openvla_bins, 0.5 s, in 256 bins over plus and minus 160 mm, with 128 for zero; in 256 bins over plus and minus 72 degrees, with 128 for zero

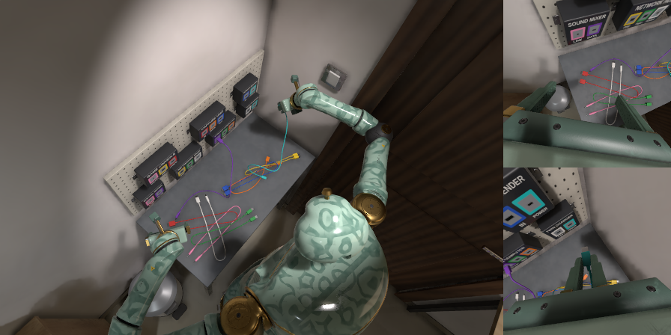R 132 -258 1264, -35 -1 94, 86 -40 32, 15. L -287 219 1030, -25 -4 97, 94 -24 23, 110. Base. Camera 2103, 11 -45 -89

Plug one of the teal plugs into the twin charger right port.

99 128 186 132 114 100 0 128 128 128 128 128 128 255 128 128 128
